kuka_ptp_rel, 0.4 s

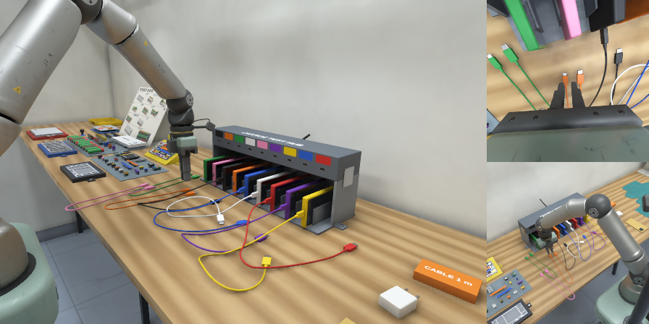R joints -24 34 -3 99 -5 51 36, 530 177 47, -2 -11 -99, -20 -97 11, 13. Torso joints 486. Base. Camera 89 -596 344, 63 73 -28, 76 -65 1

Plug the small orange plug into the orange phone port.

PTP_REL {A1 -2.32, A2 3.19, A3 -1.52, A4 -0.54, A5 -2.67, A6 -0.20, A7 3.06}
